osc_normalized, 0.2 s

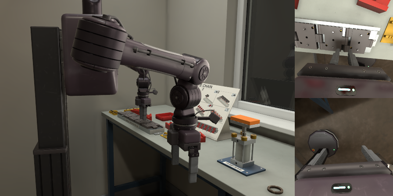R 283 -369 138, -1 0 -100, 7 -100 0, 110. L 337 492 75, 0 1 -100, 30 -95 -1, 26. Base. Camera 31 -1068 471, 20 96 -17, 98 -21 0

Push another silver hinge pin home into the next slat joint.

[0.000, 0.000, 0.000, 0.000, 0.000, 0.000, -1.00, 0.109, -0.262, 0.002, 0.000, 0.000, 0.000, 0.52, 0.000, 0.000, 0.000]
